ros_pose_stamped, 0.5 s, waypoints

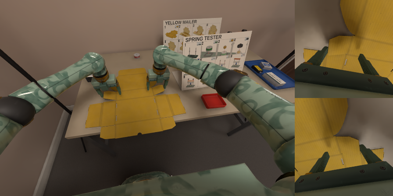R 586 -132 46, -1 4 -100, 1 -100 -4, 92. L 575 137 46, 0 -5 -100, 1 -100 5, 92. Base. Head -9 53. Camera 157 -11 520, 60 -9 -80, -15 -99 0
right_pose: {position: {x: 0.5859, y: -0.1315, z: 0.0461}, orientation: {x: -1.000, y: -0.005, z: 0.004, w: 0.020}}
right_gripper: {position: 0.0919}
left_pose: {position: {x: 0.5752, y: 0.1374, z: 0.0463}, orientation: {x: 1.000, y: 0.003, z: 0.001, w: 0.025}}
left_gripper: {position: 0.0919}
base: {forward: 0.0000, left: 0.0000, turn_left: 0.000}
head: {pan: -0.150, tilt: 0.921}

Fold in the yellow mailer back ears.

right_pose: {position: {x: 0.5863, y: -0.1520, z: 0.0550}, orientation: {x: -0.999, y: -0.008, z: 0.005, w: 0.046}}
right_gripper: {position: 0.0799}
left_pose: {position: {x: 0.5742, y: 0.1586, z: 0.0545}, orientation: {x: 0.999, y: 0.001, z: 0.003, w: 0.050}}
left_gripper: {position: 0.0799}
